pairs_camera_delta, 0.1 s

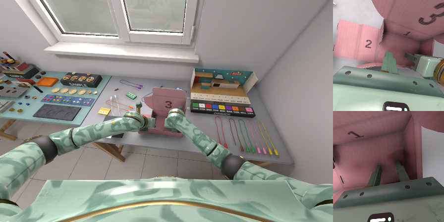R 49 108 707, 3 35 94, 99 9 -6, 40. L -85 65 647, 26 11 96, 96 5 -27, 0. Base. Head 0 54. Camera 654, 0 -58 -81

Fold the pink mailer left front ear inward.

R: position x=+0 y=+5 z=+8 rotation rx=-0.3 ry=+0.1 rz=-0.1 grip=+1 | L: position x=-19 y=+23 z=-20 rotation rx=-7.5 ry=-0.6 rz=+1.7 | head pan=+0.1 tilt=+0.0
